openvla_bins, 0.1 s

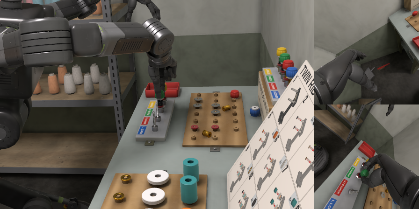R 6 -38 1191, 8 90 42, 8 -43 90, 24, tips 15 28 124, 24 66 125, 7 67 126, -10 43 56, -22 42 51. L -57 -315 1563, 7 92 39, -99 11 -8, 96, tips 15 12 123, 21 -106 124, 4 -106 125, -13 -107 122, -28 -104 102. Base. Camera 508, -7 -92 -39

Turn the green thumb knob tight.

128 128 128 125 95 115 74 128 127 128 128 129 128 128 129 128 128 128 128 128 128 128 128 128 128 128 128 128 255 128 128 128 128 128 128 128 128 128 128 128 128 128 128 128 128 128 128
